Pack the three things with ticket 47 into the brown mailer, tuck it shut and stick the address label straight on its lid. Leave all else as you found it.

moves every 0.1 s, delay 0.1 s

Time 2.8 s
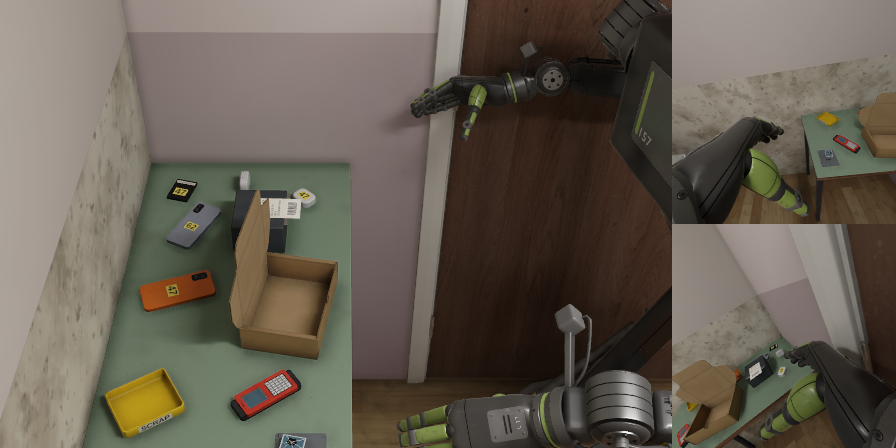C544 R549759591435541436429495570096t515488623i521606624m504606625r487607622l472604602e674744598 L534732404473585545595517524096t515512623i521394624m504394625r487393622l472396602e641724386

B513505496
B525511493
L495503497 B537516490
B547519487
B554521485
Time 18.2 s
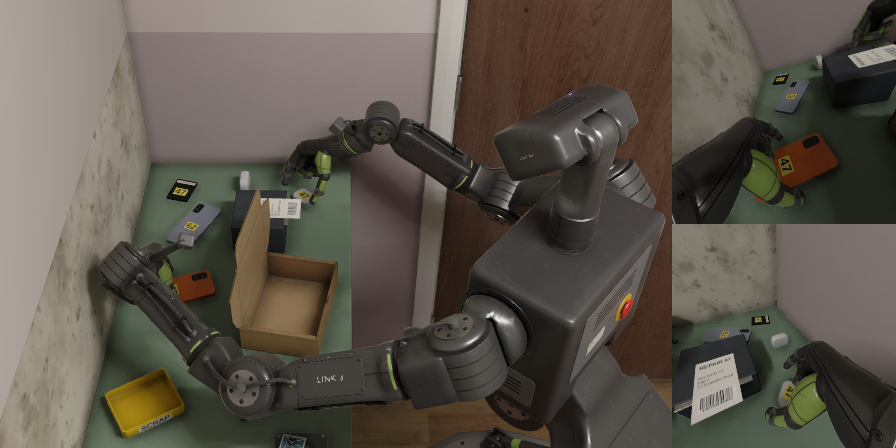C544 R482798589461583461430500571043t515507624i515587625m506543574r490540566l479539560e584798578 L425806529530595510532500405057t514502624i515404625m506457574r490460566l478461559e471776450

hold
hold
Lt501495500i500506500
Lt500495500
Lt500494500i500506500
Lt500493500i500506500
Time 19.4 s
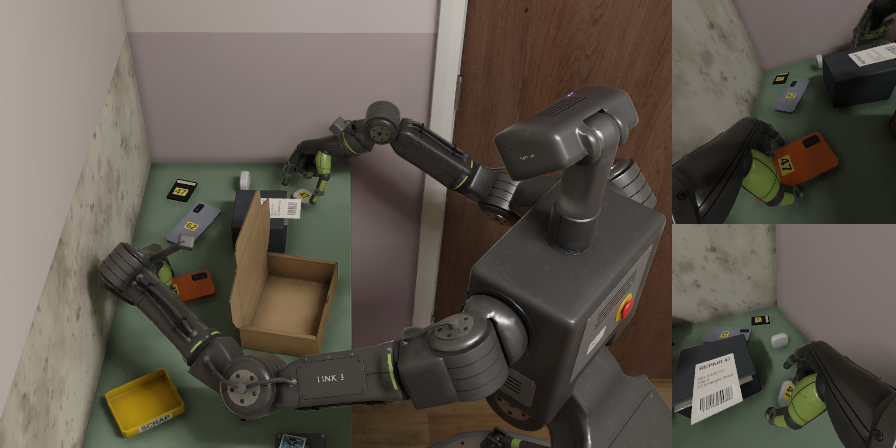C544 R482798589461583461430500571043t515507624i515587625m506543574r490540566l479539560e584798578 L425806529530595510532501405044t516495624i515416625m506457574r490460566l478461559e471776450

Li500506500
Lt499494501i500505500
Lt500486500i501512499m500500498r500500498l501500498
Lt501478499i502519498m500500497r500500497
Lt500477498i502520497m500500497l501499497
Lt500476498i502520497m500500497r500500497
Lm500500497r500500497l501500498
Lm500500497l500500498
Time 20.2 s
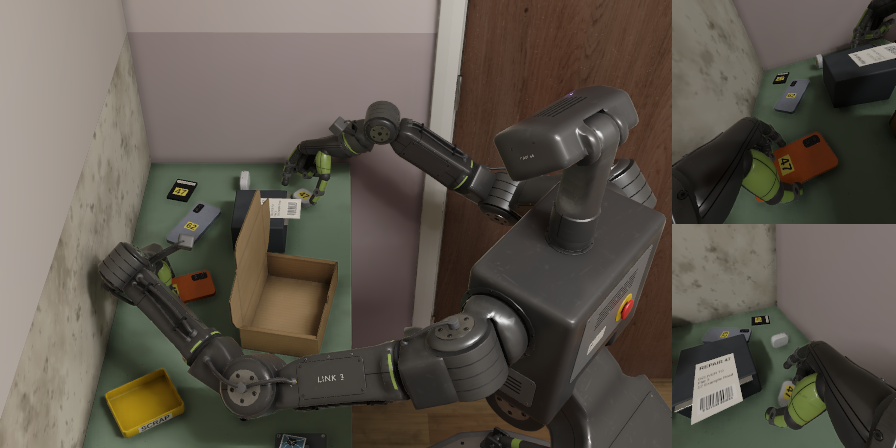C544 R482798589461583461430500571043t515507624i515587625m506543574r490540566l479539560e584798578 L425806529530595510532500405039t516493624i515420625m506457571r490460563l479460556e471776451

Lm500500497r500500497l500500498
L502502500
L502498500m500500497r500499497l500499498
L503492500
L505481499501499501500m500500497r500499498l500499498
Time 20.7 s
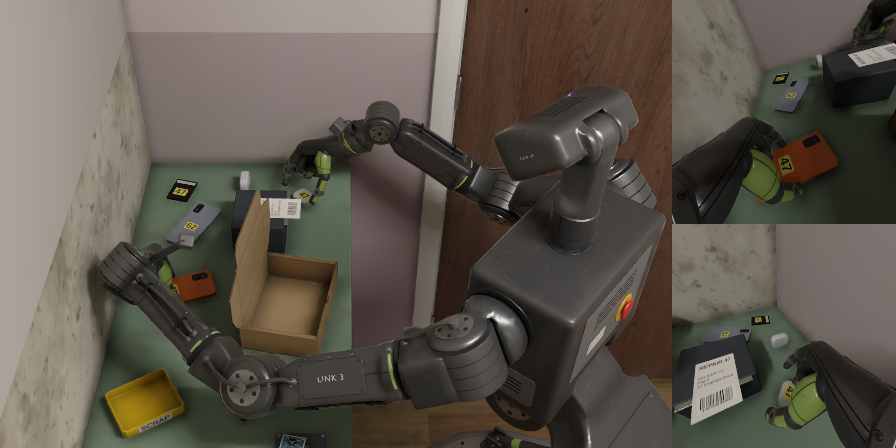C544 R482799589461583461430500571043t515507624i515587625m506543574r490540566l479539560e584798578 L425806529530595510532500405039t516492625i515420625m506456566r490459558l479460553e471776450

L507470497502498500500
L510459494503496500500t502479497i501519497m500499498r499499499l500499499
L511450492504493500500i501519496l500499499
L512447490505491499500t503478496r500499499e496489479
L513447489506491498500m500499500r500499499
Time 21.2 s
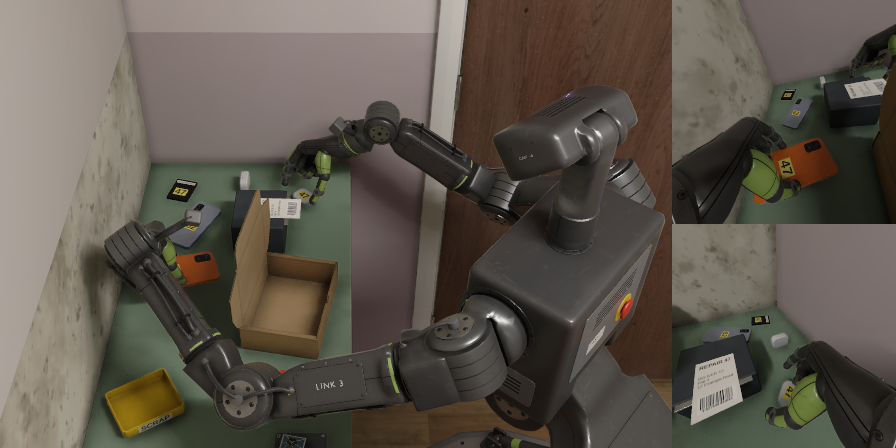C544 R482798589461583461430500571043t515507624i515587625m506543574r490540566l479539560e584798578 L429787526528594517540505408033t514488625i515424625m506456563r490458557l478458551e469773444

L513447487507490499500
L513447487507490499500
L514448486507489498500
L516448486507489498500
L520451484506489498500
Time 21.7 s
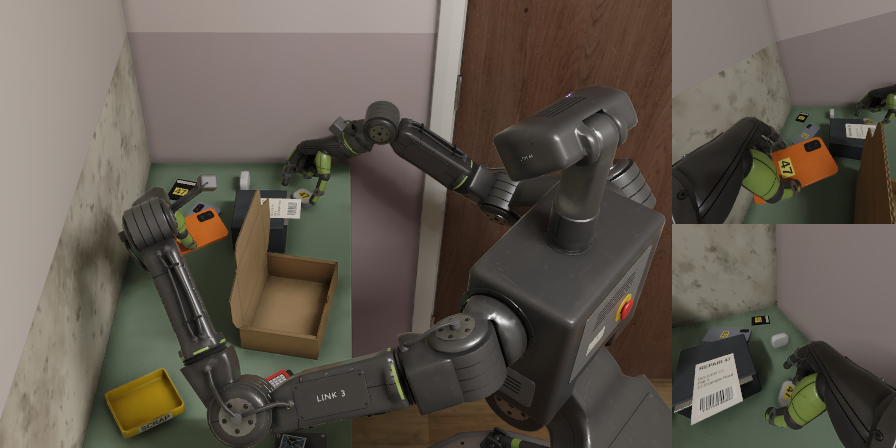C544 R482798589461583461430500571043t515507624i515587625m506543574r490540566l479539560e584798578 L436759520526590534557515419034t514488625i515424625m506455563r490457556l478458551e468768434

L525454484505489497500
L533460484504489496500
L539467484503491496500
L545480484500493495500
L549491486497495494500
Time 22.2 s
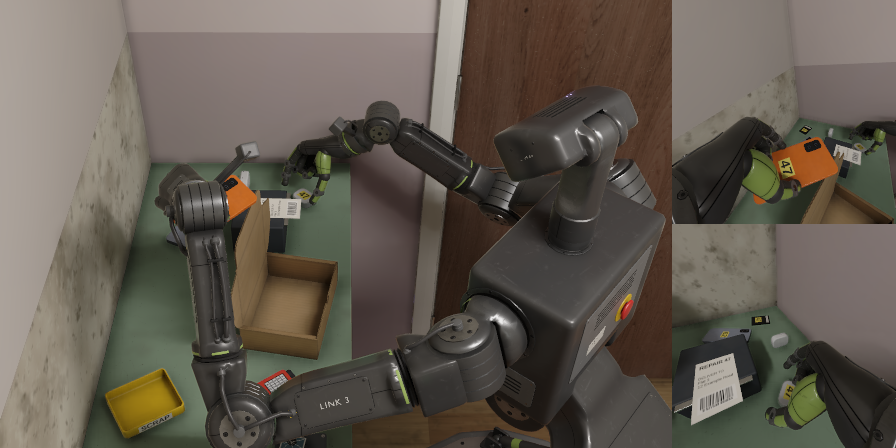C544 R482798589461583461430500571043t515507624i515587625m506543574r490540566l479539560e584798578 L452738511523586546572517433034t514488625i515424625m506455563r490457556l478458551e468761426

L551503489495497494500
L551513491494498494500t504478496r500499500e502497490
L548523493493496494500e502500491
L543530496493494495500
L531539502492490497500
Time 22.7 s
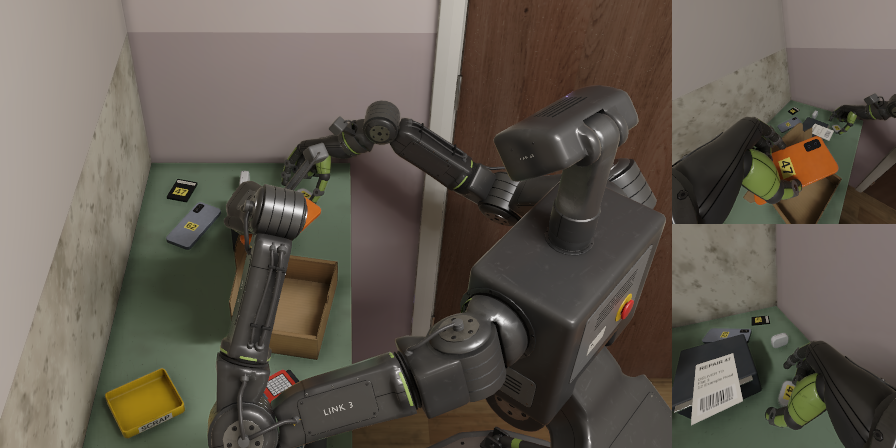C544 R482798589461583461430500571043t515507624i515587625m506543574r490540566l479539560e584798578 L478745506528587540579503438034t516488625i515424625m506455563r490457556l478458551e469759421

R501499500 L520545506492486499500
L507547510493484501500e499509506
L497546512494484503500e499507507
L491546513494484503500e500511515
L490545513494484503500e500517520
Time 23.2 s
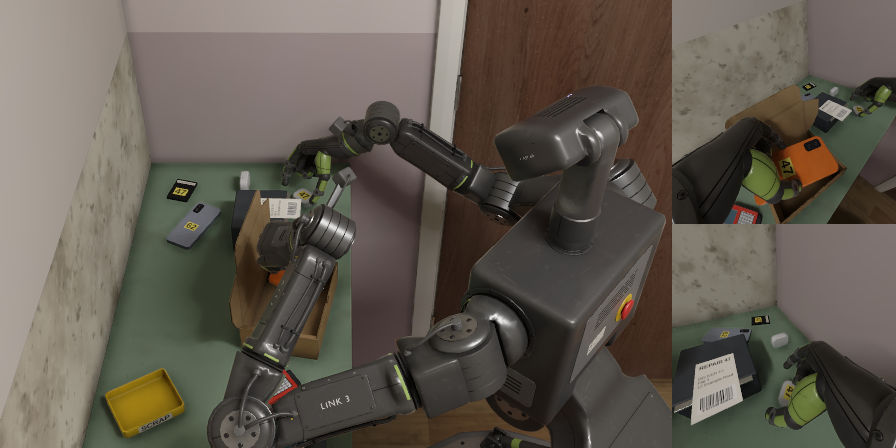C544 R482799589461583461430500571043t515507624i515587625m506543574r490540566l479539560e584798578 L483770510517592535592498462034t516488624i515424625m506455563r490457556l478458551e469763423

L492540511495487503500e501517517
L494532508496490503500t501478497
L496522504498494502500
L499513502499497501500
L500505500
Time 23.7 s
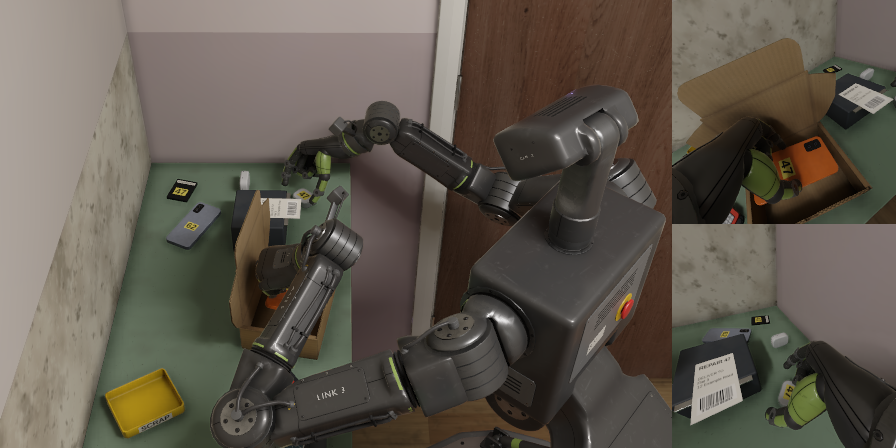C544 R482799589461583461430500571043t515507624i515587625m506543574r490540566l479539560e584798578 L478788514507595530598500480034t515488625i515424625m506455563r490457556l478458551e469771430

L501500500
hold
hold
L501503499
L500509499
L500518499
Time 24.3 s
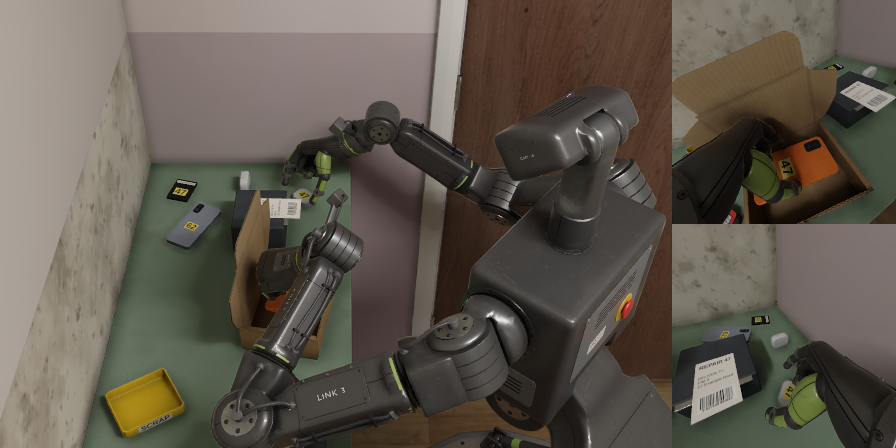C544 R482799589461583461430500571043t515507624i515587625m506543574r490540566l479539560e584798578 L478790514506595530598500480034t515488625i515424625m506455563r490457556l478458551e470772430

L500524499
L501526499
L501524500
L501517500
L501510500
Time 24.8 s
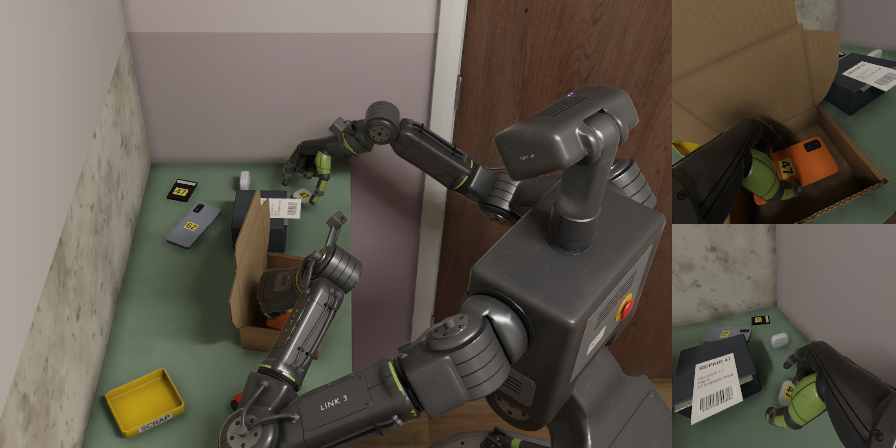C544 R482799589461583461430500571043t515507624i515587625m506543574r490540566l479539560e584798578 L478803514506595530598500480034t515488625i515424625m506455563r490457556l478458551e473778426

L502504499
hold
L501502500
L501502500
L501499500500500500500
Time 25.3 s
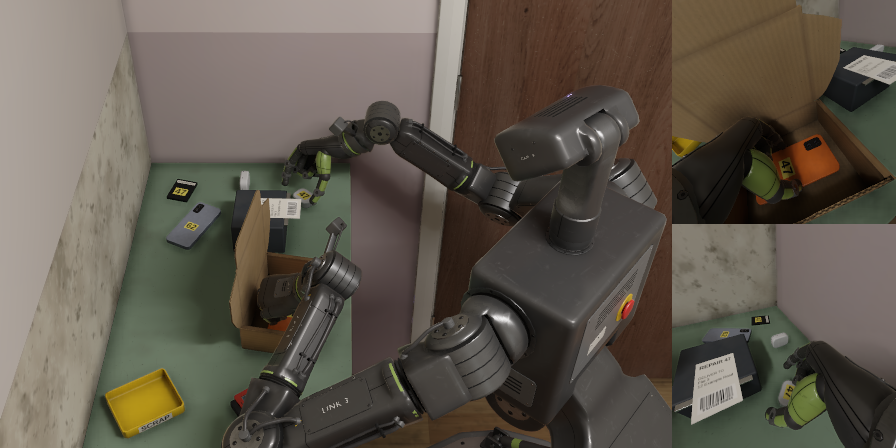C544 R482798589461583461430500571043t515507624i515587625m506543574r490540566l479539560e584798578 L478805514507595531598499480034t516488625i515424625m506455563r490457556l478458551e473779425

hold
hold
hold
L501498500500500500500
Lt500478497
L501499500
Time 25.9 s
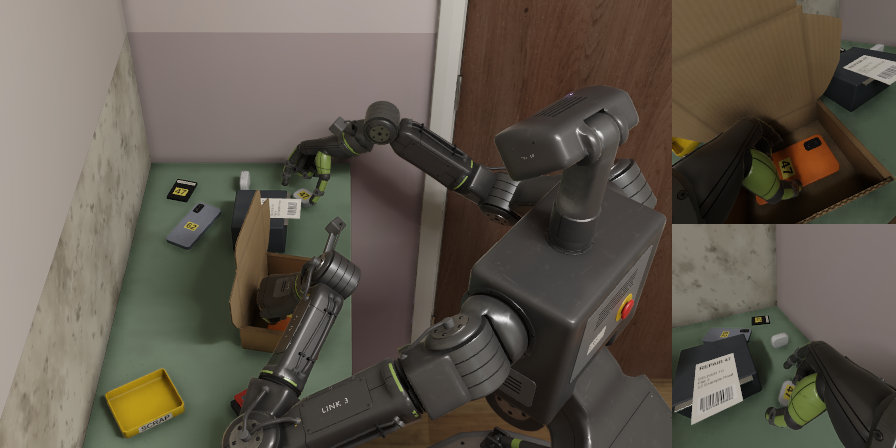C544 R482798589461583461430500571043t515507624i515587625m506543574r490540566l479539560e584798578 L478805514507595530598499480034t516488625i515424625m506455563r490457556l478458551e473779425

hold
Lt500479497i502517497
Lt500490499i501508499
Lt500501500i500499500
Lt500503500i500498500
Lt500505500i500496500
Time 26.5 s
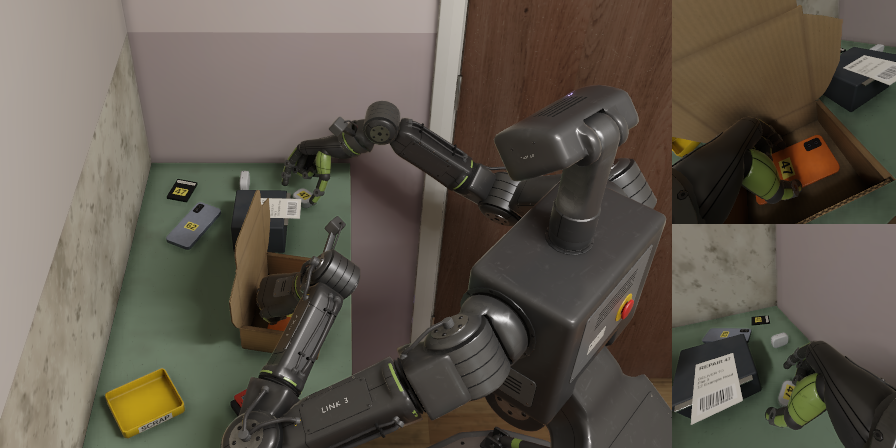C544 R482799589461583461430500571043t515507624i515587625m506543574r490540566l479539560e584798578 L478805514508595530598499480035t516489625i515423625m506455563r490457556l478458551e473779425

Lt500512499i500488500m500501503r500502502l500501502
Lt500512499i500488500m500502507r500502504l500501503
Lt499510499m500502507r500502507l501502506
Lt499500500m500501507l500501504
Lt500496500m500500505l500500503
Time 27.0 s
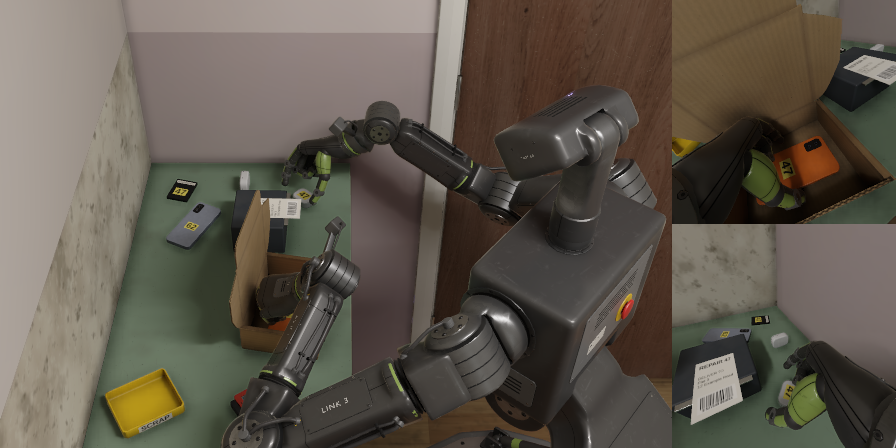C544 R482799589461583461430500571043t515507624i515587625m506543574r490540566l479539560e584798578 L478805514507595530598499480053t515502624i515410625m506457570r490459561l478460555e473779425

Lr500500502l500500502
Lr500500502
Lr500500502
Ll501500501
R502501501
R503505502500499500500
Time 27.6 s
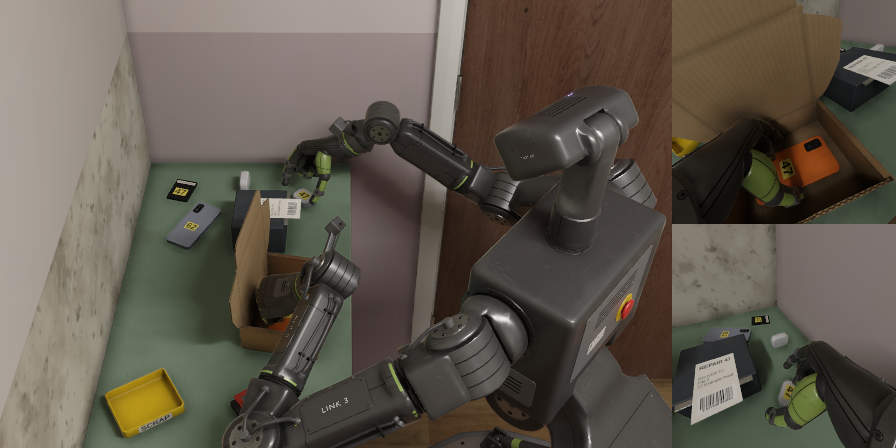C544 R482799589461583461430500571043t515507624i515587625m506543574r490540566l479539560e584798578 L478805514507595530598499480049t515497624i515410625m506457574r490459565l479460559e473779425

R504511504 Lr500501501l500501501
R505516506500498500500
R506516505
R505512504
R503506502
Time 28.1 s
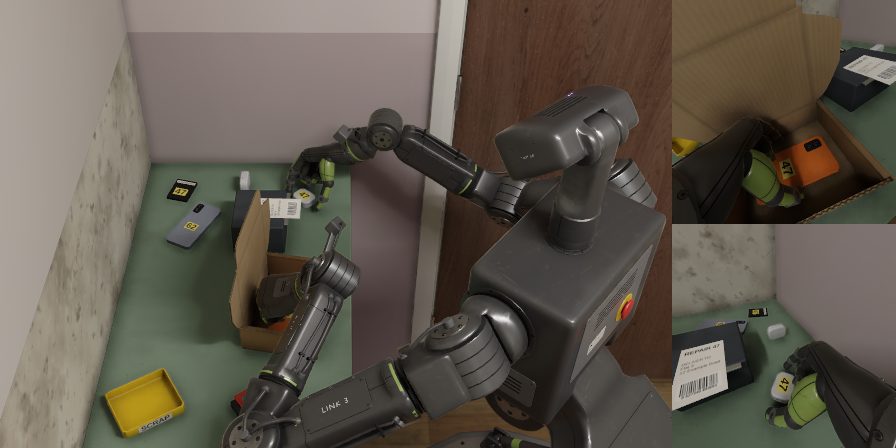C544 R484806591462583460428501569043t515507624i515587625m506543574r490540566l479539560e587800577 L478805514507595530598499480049t515497624i515410625m506457574r490460566l479461560e473779425

hold
hold
R501502500t500507500i500496500
hold
Ri499495500
Rt499504500
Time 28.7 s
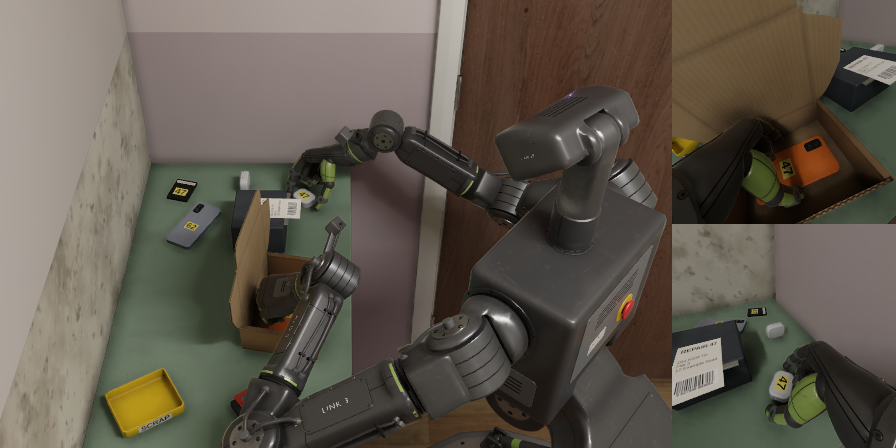C544 R485806592461583460428500569038t516511624i516586626m506543574r490540566l479539560e588801577 L478805514507595530598499480049t515497624i515410625m506457574r490460566l479461560e473779425

Rt499504500i499495500
hold
Rt499503500i500501500
Rt499503500
Rt499503500
Rt499504500i500495500
Rt499511499i500487499m500500497r500500497l500500498
Rt500519497i501479498l501500497
Rt500520496i501479497m500500497r500500497
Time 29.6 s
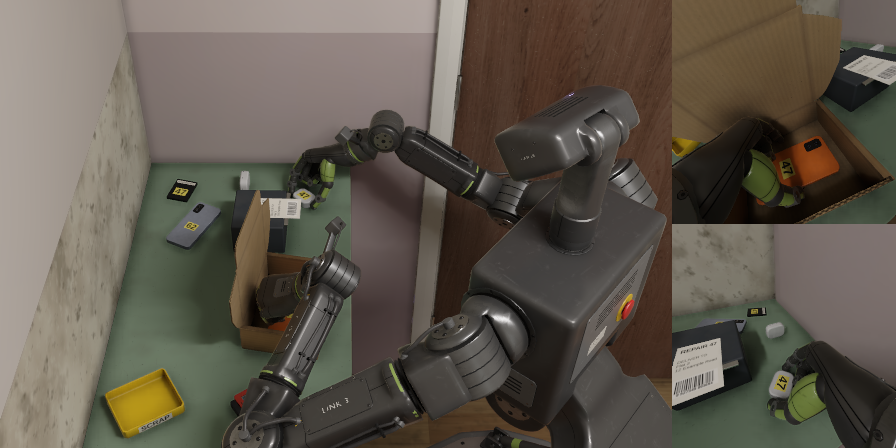C544 R485806592461583460428500570025t517520624i516578625m506543573r490540564l478539559e588801577 L478805514507595530598499480049t515497624i515410625m506457574r490460566l479461560e473779425

Rt500519495i501480496m500500497r500500497l501501497
Rt500518496m500500497r500500497
Rm500500497l500500498
Rm500500497r500500497l500500498
R501501499m500500497l500500498
R501497498 L502496500500500501500
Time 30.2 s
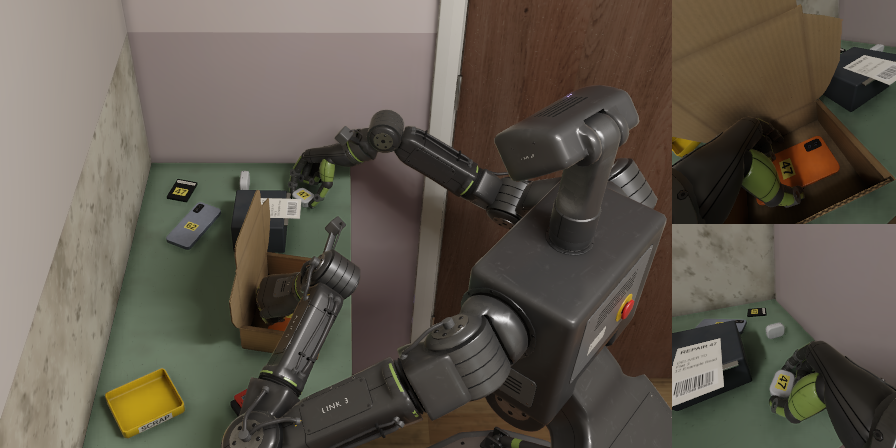C544 R484806592461583460428500570022t516523624i516577625m506543568r490540560l479540554e588801577 L478805514507595530598499480049t515497624i515410625m506457574r490460566l479461560e473779425

R501491496500500500500m500500497r500501498l500501498 L504490499
R503480492499499501500 L506479498500500501500
R508471488499497503500 L507469497
R518468480499494504500i502480496m500501499r500501499l500501499 L508461496e491482513
R524468473498492505500 L507457494e488468507
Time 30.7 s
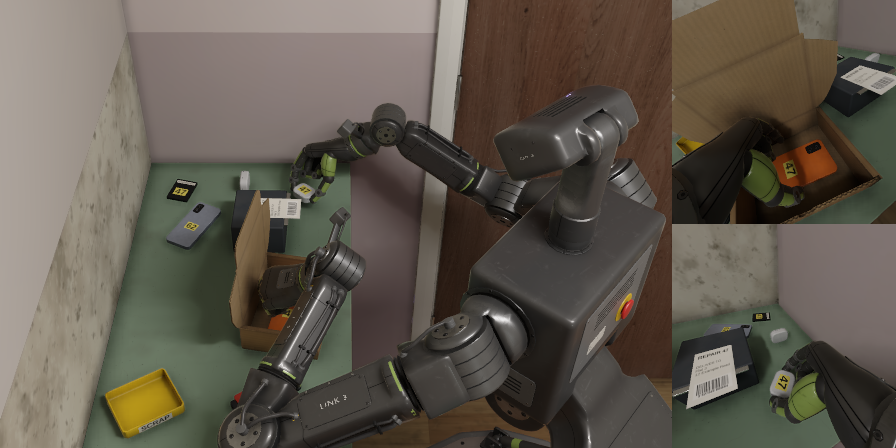C544 R486799588460582458427499568022t515523624i515576625m506543564r490541557l478541552e588800578 L480797513506595531598500480049t515497624i515410625m506457574r490460566l479461560e472776428

R522470464498492504500 L503454489501502501500e490458494
R515473457498492502500t502518495m500501499r499501499 L500454483502504502500e495455479
R505479451499491500500 L497454477504506502500e502463463
R498485449500491500500 L495452473506507502500e510471457
R493491448500490499500 L495453471507508503500e516479452
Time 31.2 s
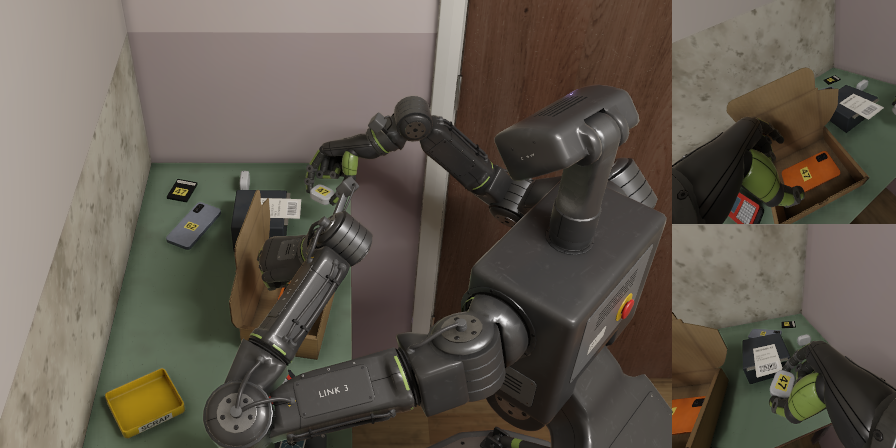C544 R494785568463579451418497557023t516522624i515576625m506545562r490542556l478542551e589801578 L481773506505594533597503475049t515497624i515410625m506457574r490460566l479461560e468756421

R490495448500490499500e478496490 L495454471507509504500
R488498448501490499500e481488499 L493454472507508504500
R486500449502490499500e483480507 L490455474508507505500
R485502450501489499500e481475509 L482460479509503506500
R485504450501489498500e478475505 L472468485509498506500
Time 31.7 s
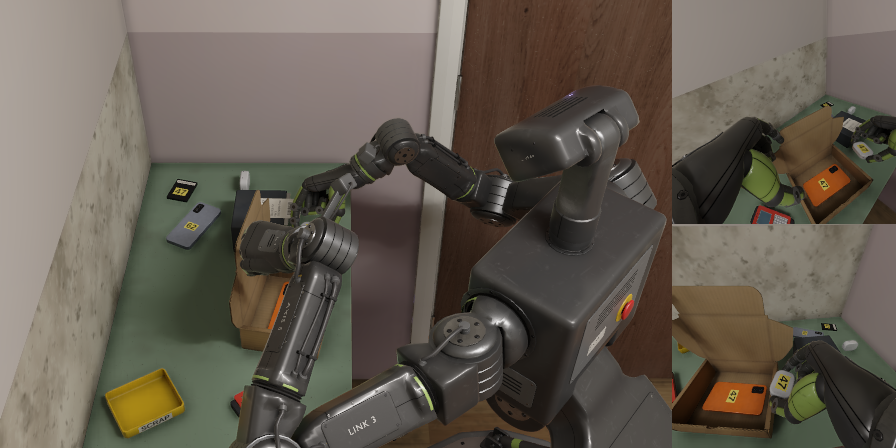C544 R488783540474581447409498541023t516522624i515576625m506545562r490542556l478542551e578796576 L476748491505589545592514463049t515497624i515410625m506457574r490460566l479461560e480747396

R484505451501490498500e474483493 L462482495508492505500
R485505453501491499500 L456492503508489503500
R487506460501492499500 L458497505507491501500
R490506468501494500500t500518496r500501500 L466496503506494500500
R495506479500496500500 L478494501504496500500
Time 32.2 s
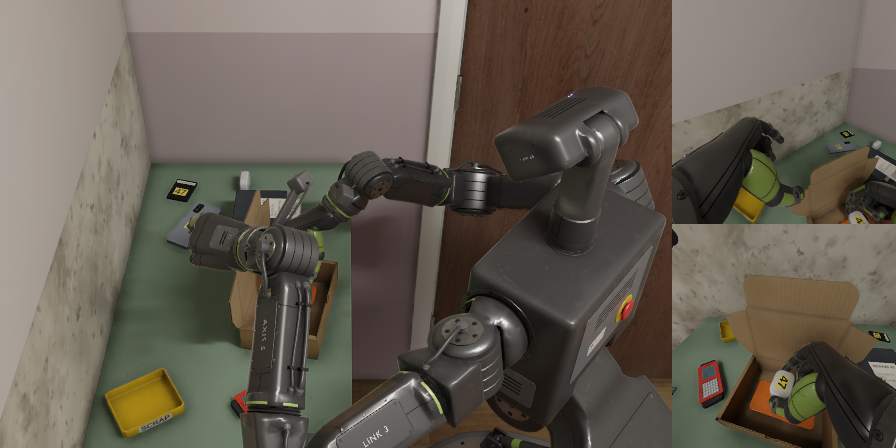C544 R480787514487583445403500524023t516522624i515576625m506545562r490542556l478542551e565788571 L456739489493582557594525477049t515497624i515410625m506457574r490460566l479461560e484747390

R498505489500498500500 L489494501
R500502497500499500500
R501500500t501513498i502487498 L501498501
Rt500507499i501492499
hold
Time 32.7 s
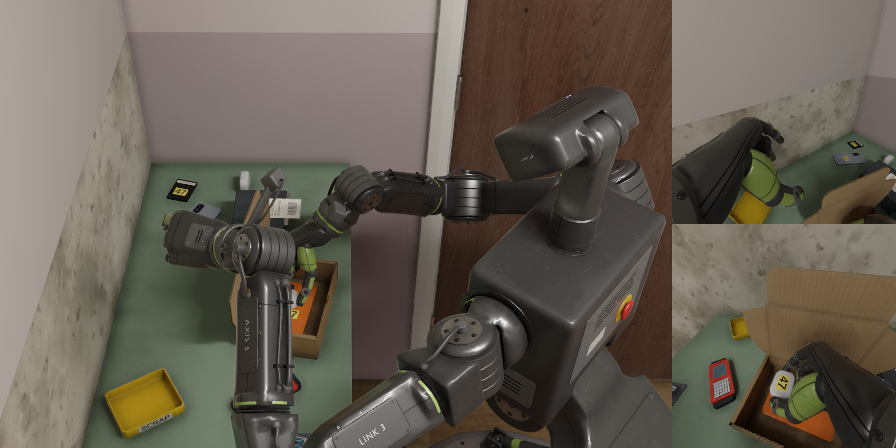C544 R478789508489583445402501520024t515522624i515576625m506545562r490543556l478542551e562789567 L449737489491579560595526481049t515497624i515410625m506457574r490460566l479461560e483748392

R501500500
R500503501t501511498i501490499 L501499500
R500508502t501513497i501488498
R500515502t502515497i502486498
R500521501500499501500t502517496i502484497
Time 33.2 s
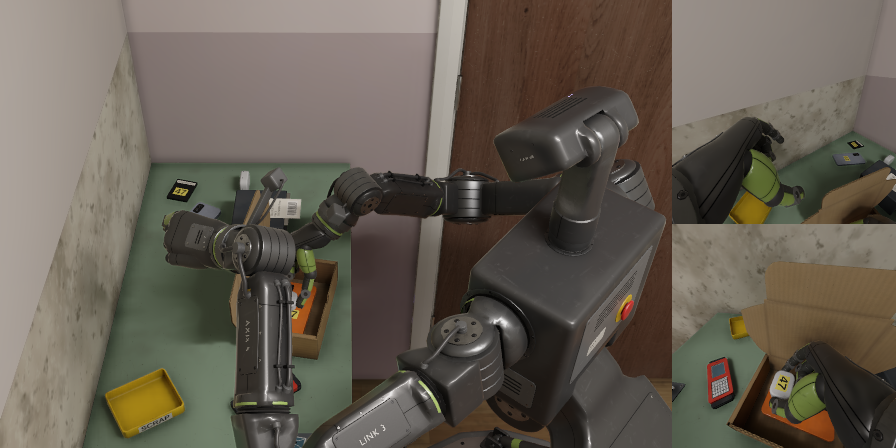C544 R478791509490583445402501520024t515522624i515576625m506545562r490543556l478542551e563790567 L449737489491579560595526481049t515497624i515410625m506457574r490460566l479461560e483748392

R500523501t502518496i502481496
R501521500t502519495
R501516500
R501509501i502481496
hold
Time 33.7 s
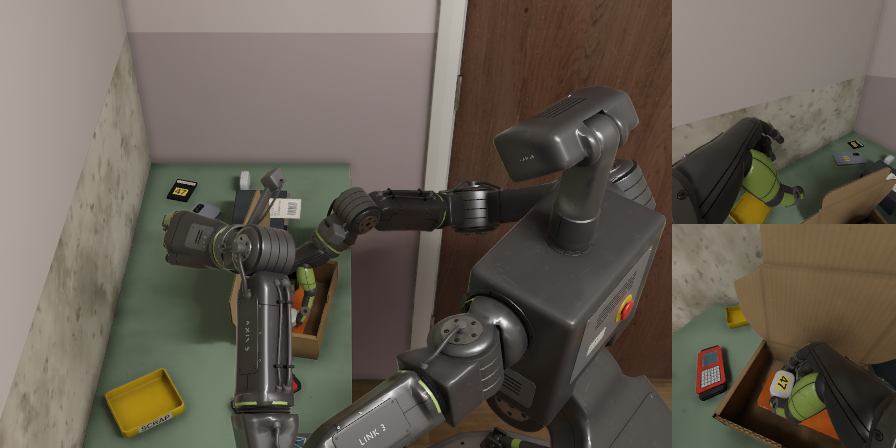C544 R477803509490583445402500519023t515522624i515576625m506545562r490543556l478542551e567795566 L449737489491579560595526481049t515497624i515410625m506457574r490460566l479461560e483748392

hold
Rt501518496
Rt501509499i501491499
Rt500499500i500501500
Rt500498500i500503500
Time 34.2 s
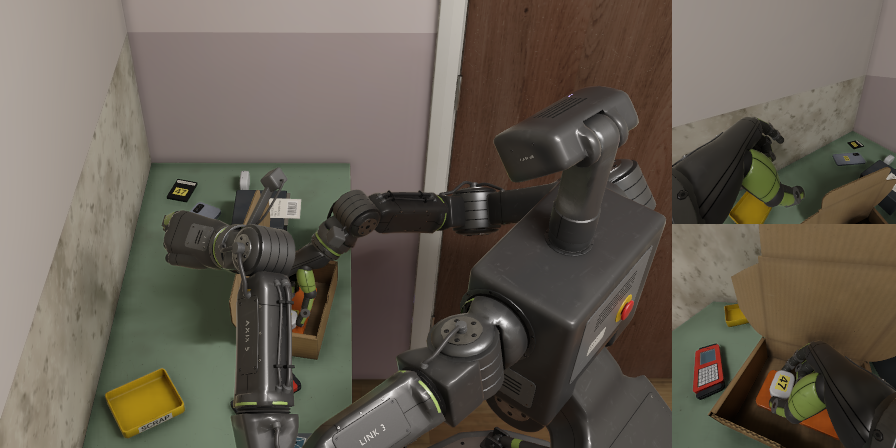C544 R477804509489583445402500519024t515521624i515576625m506545562r490543556l478542551e568796566 L449737489491579560595526481049t515497624i515410625m506457574r490460566l479461560e483748392

Rt500496500i500504500
Rt500493500i500505500m500499503r500498502l500499502
Ri500503500m500498507r500497504
Ri500499500m500499508r500498507l501498506
Ri500498500m500499507l501499503
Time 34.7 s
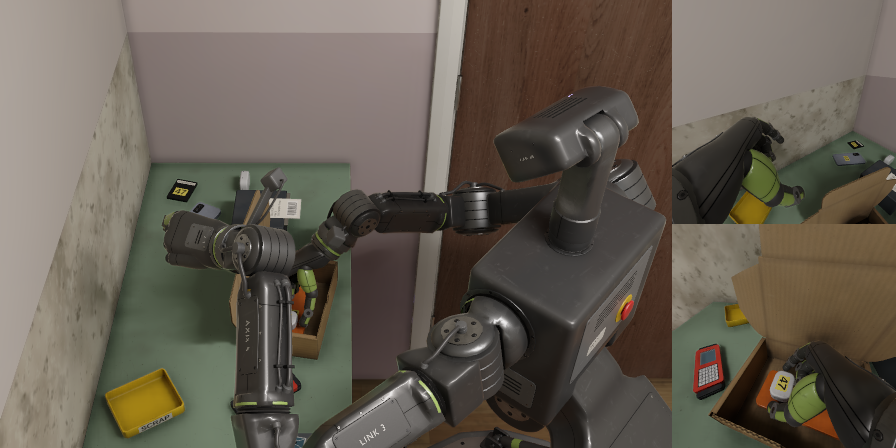C544 R477803509489583445402500519033t515514624i515582625m506543567r490541559l478541553e568796566 L449737489491579560595526481049t515497624i515410625m506457574r490460566l479461560e483748392

Rm500500505r500500503l501498504
Rr500500502l501499503
Rm500501502r500500502
Rr500500502l500500502
Rm500500501r500500502
R502496500
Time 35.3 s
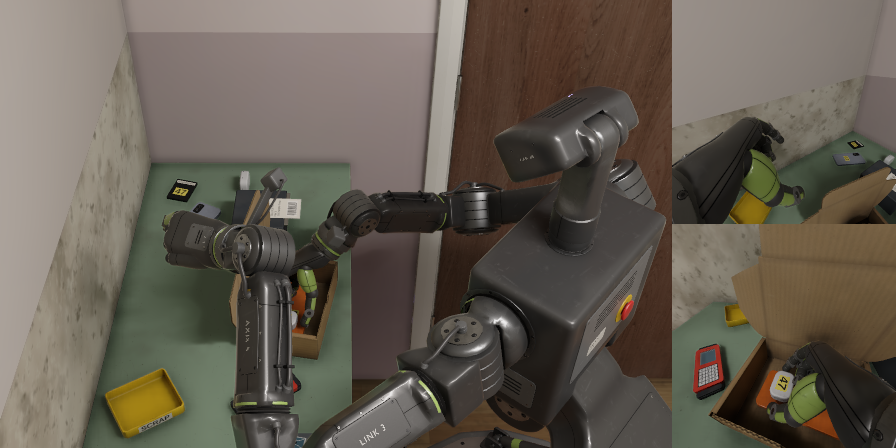C544 R477803509489583445402500519034t515513624i515580625m506544574r490540565l479539559e567796566 L449737489491579560595526481049t515497624i515410625m506457574r490460566l479461560e483748392

R502491500
R503481502500501500500
R505470505500503501500
R511462512501505502500
R519458521502509502500e502484518
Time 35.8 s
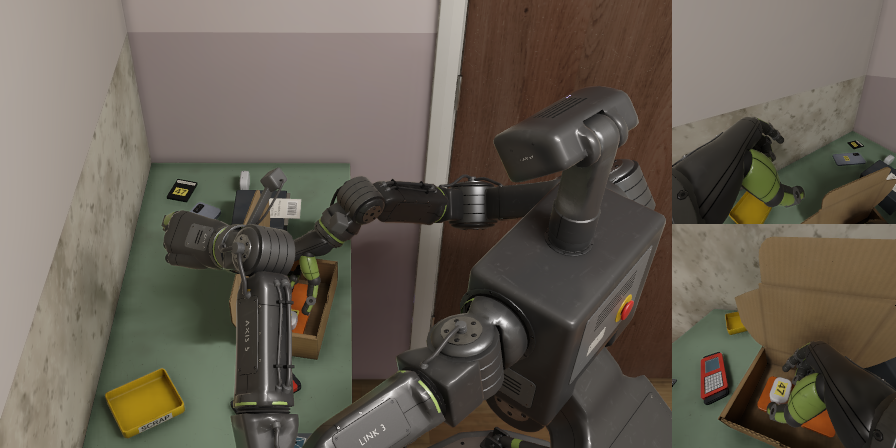C544 R479794510487583446402499522033t515513624i515580625m506543574r490540566l478539559e566793567 L449737489491579560595526481049t515497624i515410625m506457574r490460566l479461560e483748392

R526460528502512503500e509486522
R531465533502514504500e515487525
R532470536503515505500e519486527
R531472539503516505500e521484527
R525472543503515504500e522481527
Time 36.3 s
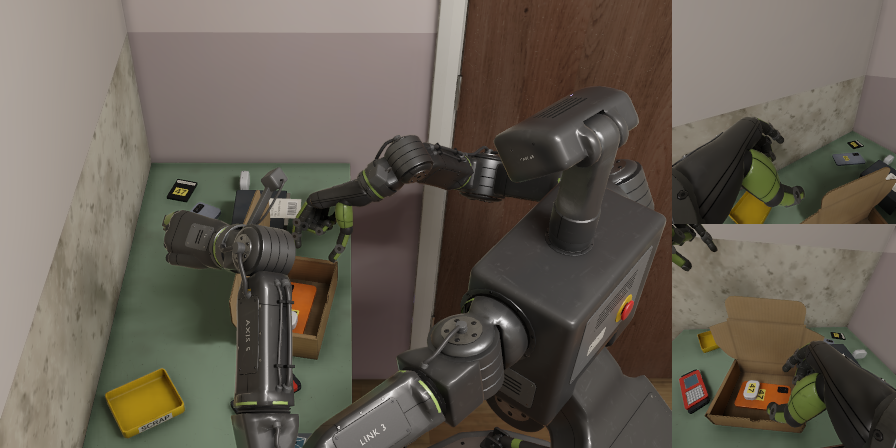C544 R493775527468583455411490545033t515513624i515580625m506543574r490540566l478539559e572786580 L449737489491579560595526481049t515497624i515410625m506457574r490460566l479461560e483748392

R517473546503512504500e520481523
R506473547504510503500e515480519
R496474547504508501500e508480514
R492470545504509499500
R495465543504513497500
